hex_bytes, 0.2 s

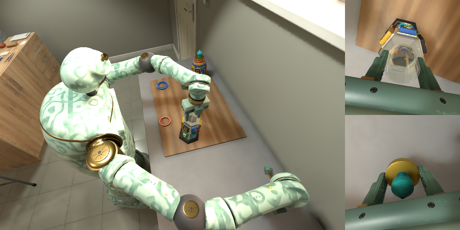R 275 724 108, 0 100 -1, 98 1 19, 58. L 32 605 463, -13 99 4, 94 11 33, 52. Base. Camera 787, -8 78 62, 99 11 0

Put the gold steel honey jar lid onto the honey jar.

8008008008008008008FF84778684D7567917FC9F4800800800
